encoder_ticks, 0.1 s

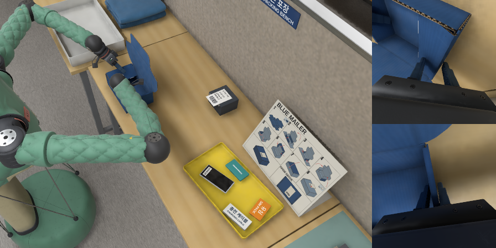R joints 92 33 -104 123 -122 86 -91, 679 -43 24, 45 -11 -89, 4 -99 14, 20. L joints 76 63 -81 131 -118 60 -100, 670 190 76, 47 -36 -81, -2 91 -41, 42. Torso joints 536. Base. Camera 285 -1200 1421, 30 53 -79, 87 -49 1
3098,2429,869,3449,657,3027,1018,20,2912,2767,1123,3541,707,2736,913,42,536,0,0,2048

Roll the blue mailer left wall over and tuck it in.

3094,2426,863,3449,641,3027,1024,19,2940,2723,1090,3538,673,2847,916,39,538,0,0,2048
